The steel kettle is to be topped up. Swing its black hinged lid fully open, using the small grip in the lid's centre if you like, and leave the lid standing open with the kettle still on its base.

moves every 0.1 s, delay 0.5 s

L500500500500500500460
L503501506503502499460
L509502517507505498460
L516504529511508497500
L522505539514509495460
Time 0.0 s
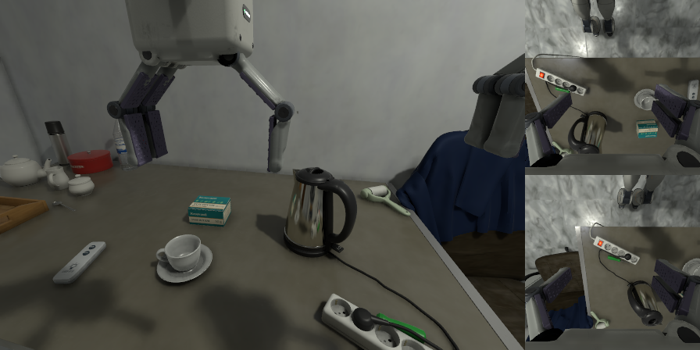C522 R560513295500600500402500521120e587486241 L482518304500600500402500521120e424487283

L525506544515509495460e511507511
L525506546516510495460
L526507547516510495460
L526507547516510494460
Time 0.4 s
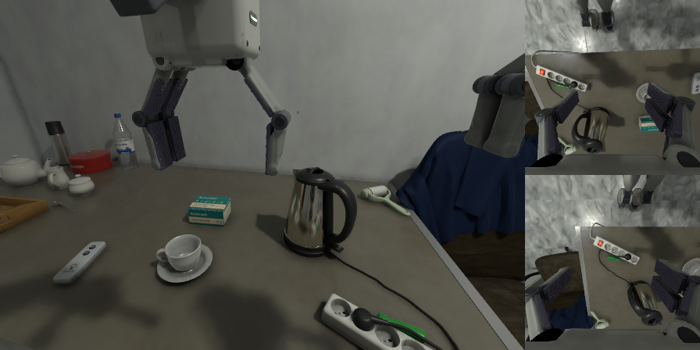C522 R560513295500600500402500521120e587486241 L485518309502600506403500526092e425487284

L526508545516510494478e508512513
L526508546516510494500
L526509546516510494500
L526509546517510494500
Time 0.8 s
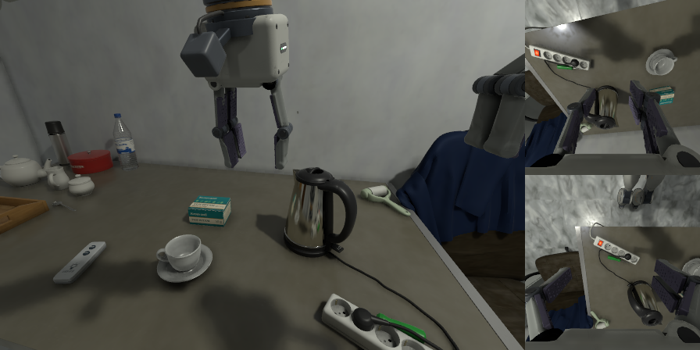C522 R560513295500600500402500521120e587486241 L495521327510596525408500539042e430490288

L526511545517510494500
L526512544516510495500e507520514
L526514544516511495500e507523515
L526516543516511494500e508524515
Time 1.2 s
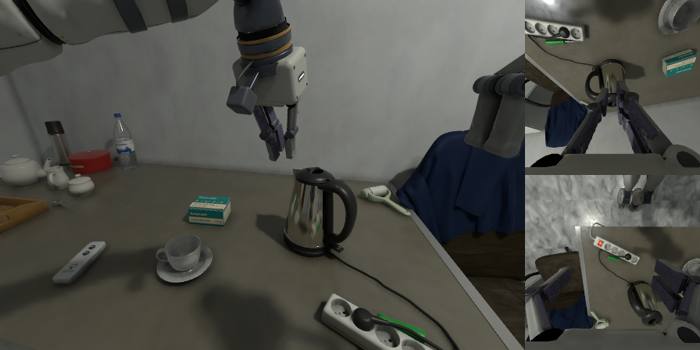C522 R560513295500600500402500521120e587486241 L506524346522588542415497552013e435494293

L524517540517510494500e505524513
L520517534516510494500e502524513
L516516527515510494500
L512514520514508495500
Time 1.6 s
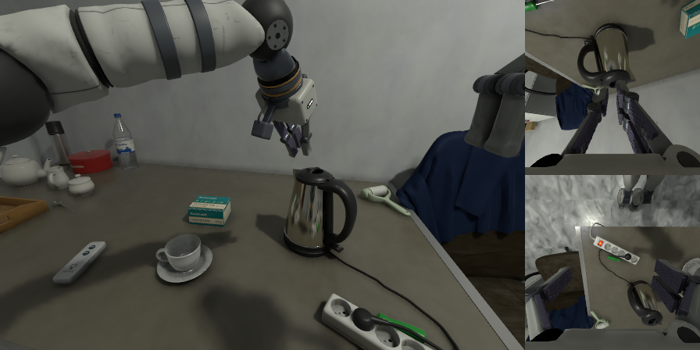C522 R560513295500600500402500521120e587486241 L516529365535576555423490562013e439500298

L508510512511506496500
L505506506507504497500
L502504503
L501501502501501499500
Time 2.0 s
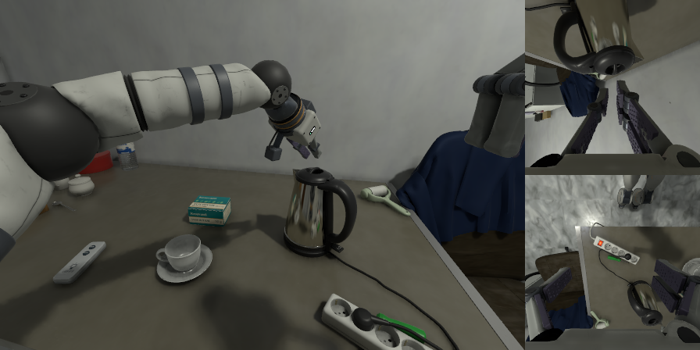C522 R560513295500600500402500521120e587486241 L526536380549560564432481570013e443510304

L500500501
hold
hold
L500502501
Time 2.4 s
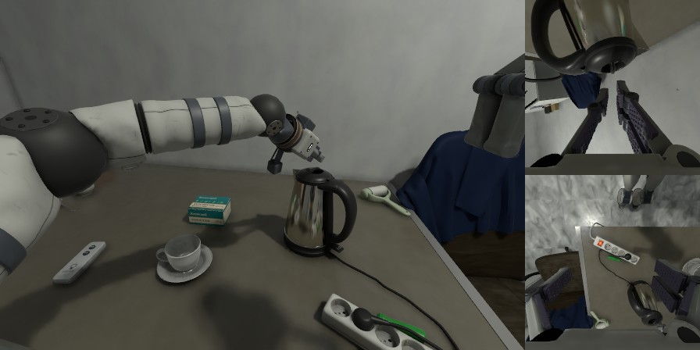C522 R560513295500600500402500521120e587486241 L529540385556549567436474573013e442516306

L502510505
L503518509
L503519510
L502515509
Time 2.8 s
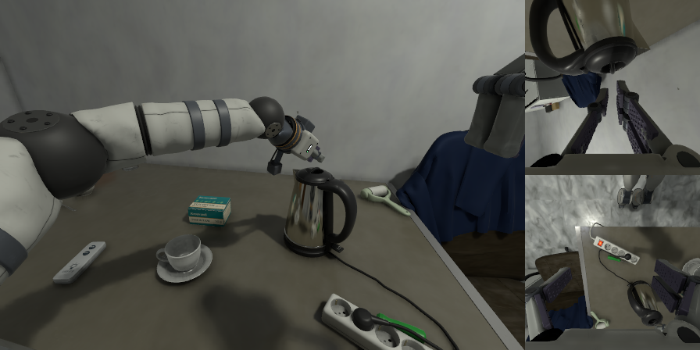C522 R560513295500600500402500521120e587486241 L529540385557548567436475573013e442517307

L502510506
L502507503
L501504502
L501503502
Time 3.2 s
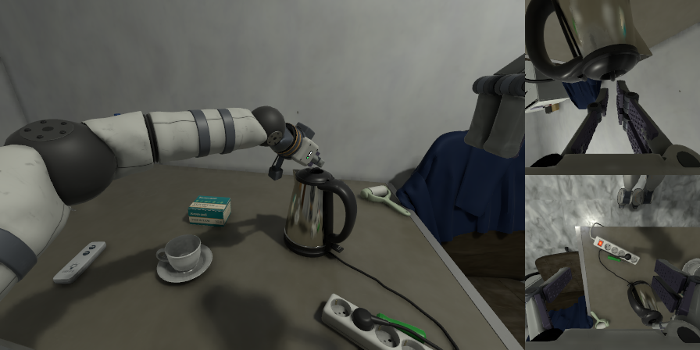C522 R560513295500600500402500521120e587486241 L529545388557548566436475573013e443519307

hold
hold
hold
L499500500500501500495
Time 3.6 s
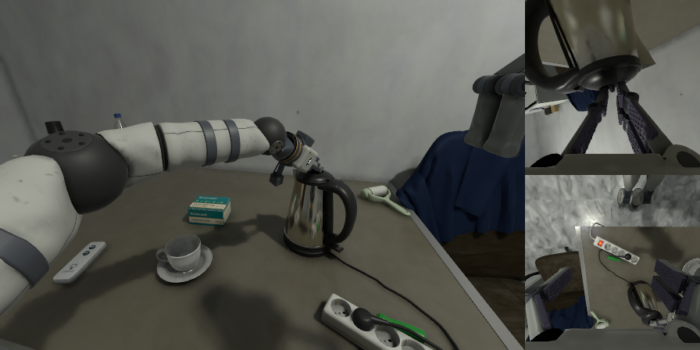C522 R560513295500600500402500521120e587486241 L530549390557548567436475573013e446522308

hold
hold
hold
hold
hold
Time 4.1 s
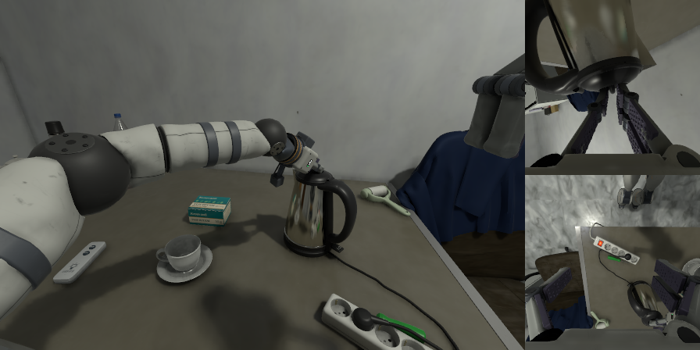C522 R560513295500600500402500521120e587486241 L531550390557548567436474573013e446522309

hold
hold
L500498499504499503500
L501496498507499507500e503494498
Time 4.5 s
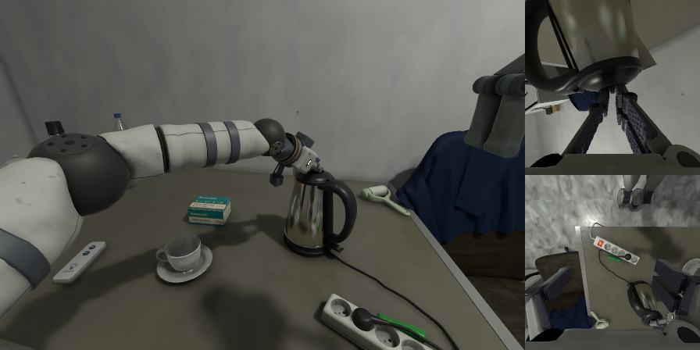C522 R560513295500600500402500521120e587486241 L530549390558548566437475573008e446523309

L503494497511500510500
L504493496513500511500
L504493495514500512500
L504493495515500513497
L504494495515501513500
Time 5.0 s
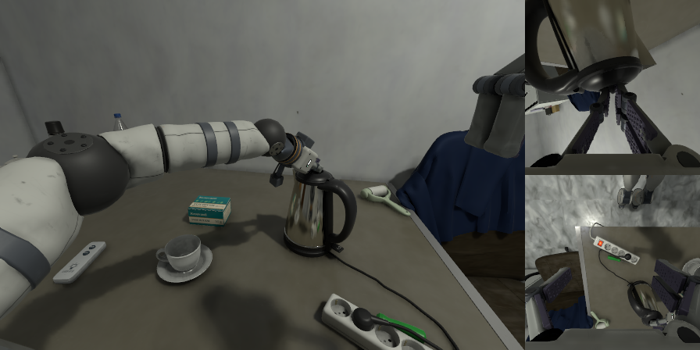C522 R560513295500600500402500521120e587486241 L530549390557548567437472573008e446522308

L505494495514501513500
L505495494514500513500
L505496494514500512500
L505496494514500512500e508499498
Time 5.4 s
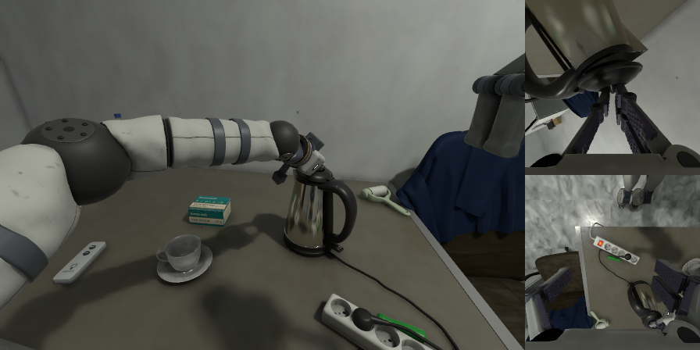C522 R560513295500600500402500521120e587486241 L532547389549543576443450565008e448518307

L505497494515500512500
L505498493515500513500
L505498493514500513500
L506499493514500513500
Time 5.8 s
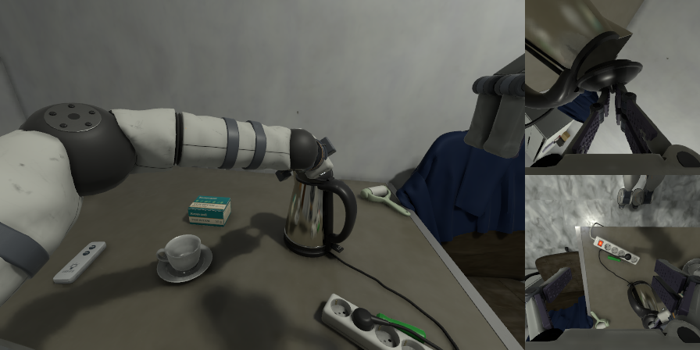C522 R560513295500600500402500521120e587486241 L534544386542534584455427552007e452514305

L506499493514500512500
L506500493515500512500
L506501493515500513500
L506501493514500513500
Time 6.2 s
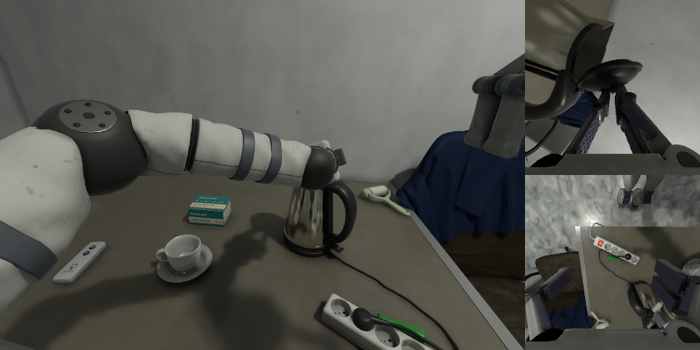C522 R560513295500600500402500521120e587486241 L536543384536522590470411534007e456514304

L505502493513500512500e517498493
L504502494512500511500e515498493
L504502495510500509500e512502496
L503502497507500506500e508502497
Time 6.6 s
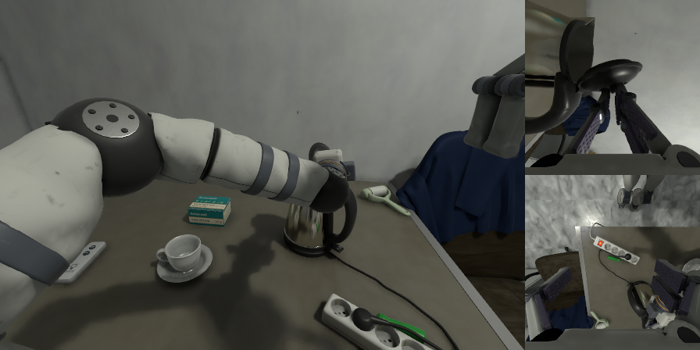C522 R560513295500600500402500521120e587486241 L539543381533509594487402514007e461514302

L502501498505500504500
hold
L500500499501500501500
hold
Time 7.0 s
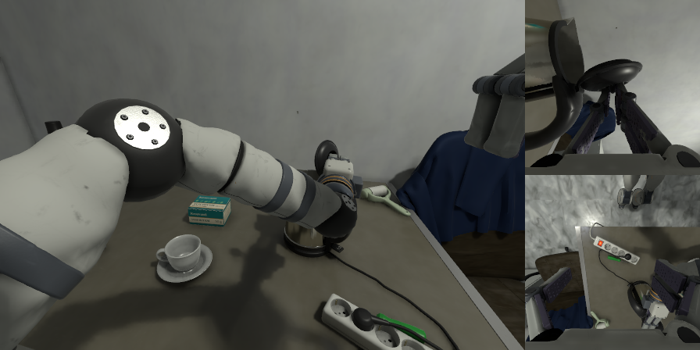C522 R560513295500600500402500521120e587486241 L541543378533495594506400493007e468513300

hold
L500500500500500500505
hold
hold
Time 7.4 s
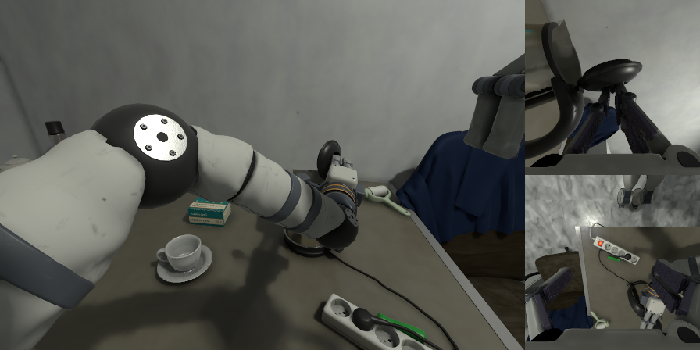C522 R560513295500600500402500521120e587486241 L542544377533490594513402485007e470514299

hold
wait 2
L500501498
L501501495
L502501490
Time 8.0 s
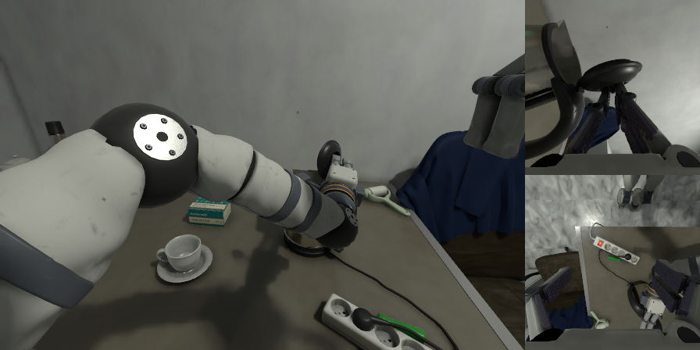C522 R560513295500600500402500521120e587486241 L542544377533490594513402485007e470514299

L503501485
L502498478
L500494471
L497491467
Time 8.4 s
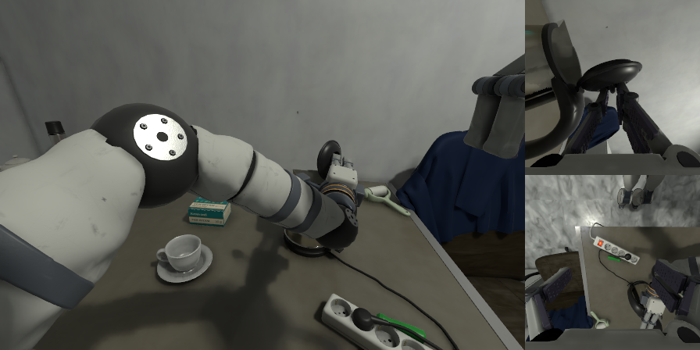C522 R560513295500600500402500521120e587486241 L542544377533490594513402485013e470514299

L495487466e494482492
L494486472
L494487478
L495490487
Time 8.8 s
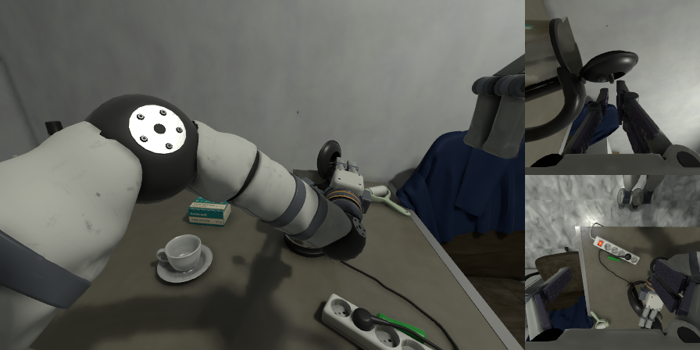C522 R560513295500600500402500521120e587486241 L543544370534490594513402485013e471512298

L498496494
hold
hold
hold
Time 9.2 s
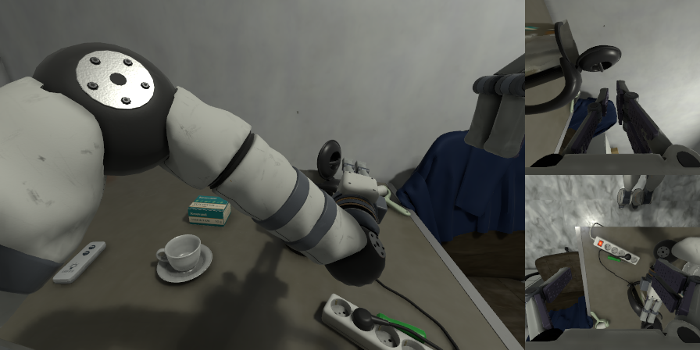C522 R560513295500600500402500521120e587486241 L541539357534491594513402485013e469504294

hold
hold
hold
hold
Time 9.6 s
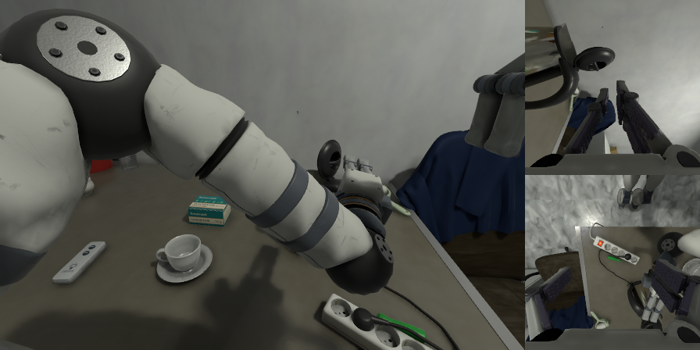C522 R560512295500600500402500521120e587486241 L540537353534490594513402485013e468501292

hold
hold
hold
hold
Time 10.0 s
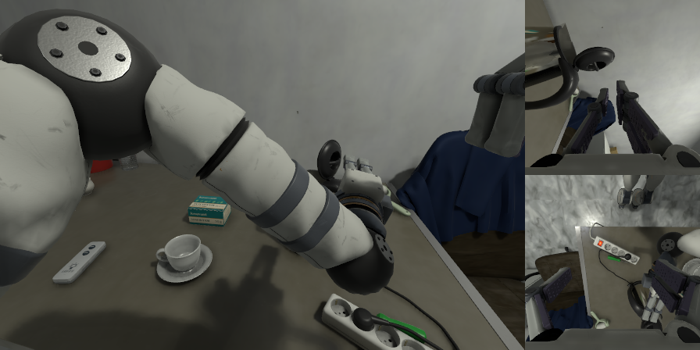C522 R560512295500600500402500521120e587486241 L540537353533490594513402485013e468501292

hold
hold
hold
hold
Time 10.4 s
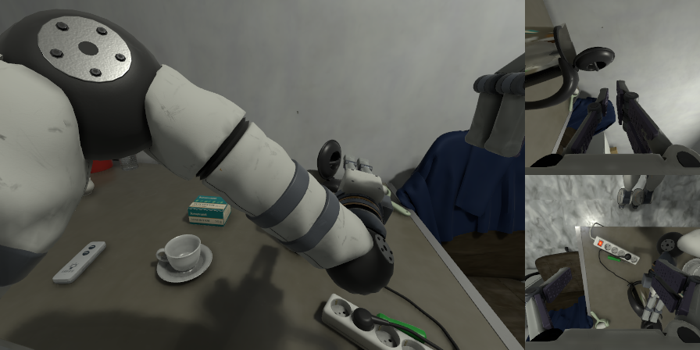C522 R560512295500600500402500521120e587486241 L540537353533490594513402485013e468501292

done
